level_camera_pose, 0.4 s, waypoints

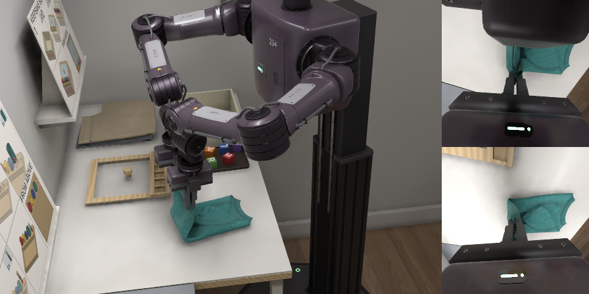R -168 979 1406, -1 99 -11, 93 5 35, 5. L -132 978 1313, -8 99 7, 93 5 35, 5. Base. Camera 1096, -3 52 85, 100 5 0
R458745601499599489593505535005 L467744578492599507593505535005 B500500500

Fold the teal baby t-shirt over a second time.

R459745602498599489593506535000 L468744579491599507593506535000
